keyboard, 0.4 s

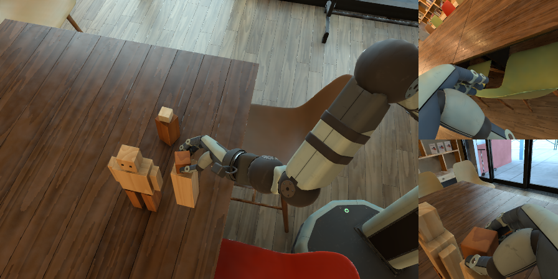R -51 638 333, -82 57 -11, -14 0 99, 28, tips 14 18 104, 16 58 105, 3 58 105, -11 57 102. L 326 586 -340, 0 100 0, 85 0 53, 81, tips 13 10 103, 18 -89 104, 3 -89 105, -11 -90 102. Camera 901, 1 85 52, 100 -1 0

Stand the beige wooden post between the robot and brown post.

R> a48 f11 w70 i1 q1 x15 thumb -2 0 0 L> w1
